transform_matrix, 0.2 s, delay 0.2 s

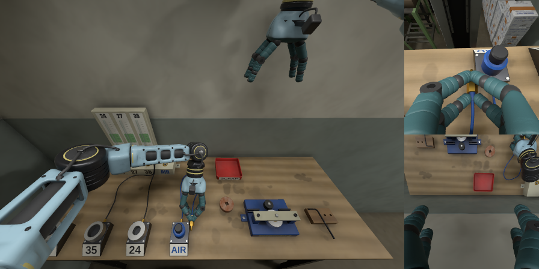R 532 -205 457, 0 0 -100, 0 100 0, 112, tips 19 -66 131, 19 66 131, -19 66 131, -19 -66 131. L 312 31 58, -68 7 -73, 8 100 3, 0, tips 19 4 130, 19 -6 131, -19 -7 131, -19 10 131. Base. Camera 139 -2 580, 75 -1 -66, -1 -100 0
right matrix: -1.000 -0.001 -0.002 0.532 -0.001 1.000 0.001 -0.205 0.002 0.001 -1.000 0.457; gripper: 0.112; thumb: 0.019 -0.066 0.131; index: 0.019 0.066 0.131; middle: -0.019 0.066 0.131; ring: -0.019 -0.066 0.131
left matrix: -0.730 0.076 -0.679 0.312 0.039 0.997 0.071 0.031 0.682 0.025 -0.731 0.058; gripper: 0.000; thumb: 0.019 0.004 0.130; index: 0.019 -0.006 0.131; middle: -0.019 -0.007 0.131; ring: -0.019 0.010 0.131
base: 0.000 0.000 0.000

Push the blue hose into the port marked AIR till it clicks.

right matrix: -1.000 -0.001 -0.003 0.532 -0.001 1.000 0.000 -0.205 0.003 0.000 -1.000 0.457
left matrix: -0.735 0.077 -0.674 0.314 0.040 0.997 0.071 0.032 0.677 0.025 -0.735 0.061; thumb: 0.019 -0.012 0.122; index: 0.019 0.019 0.116; middle: -0.019 0.017 0.116; ring: -0.019 -0.016 0.117
